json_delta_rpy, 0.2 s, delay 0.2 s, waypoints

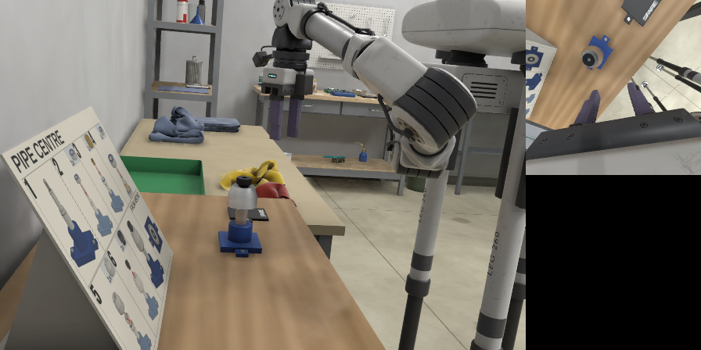R 526 13 232, -1 0 -100, -68 -73 0, 50. Base. Camera 728 1038 386, -16 -96 -23, -99 14 8

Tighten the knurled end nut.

{"done": true}
